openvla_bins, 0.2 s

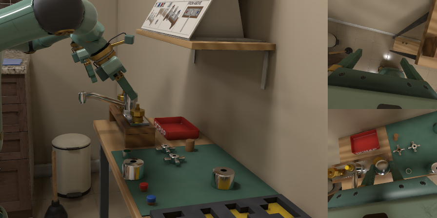R -96 -45 1061, 52 77 38, 30 25 -92, 39. L -290 -131 1492, 29 90 34, 29 25 -92, 110. Base. Camera 385, 4 -97 -25

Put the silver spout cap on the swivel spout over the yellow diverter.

112 113 159 128 128 128 3 128 128 128 128 128 128 255 128 128 128
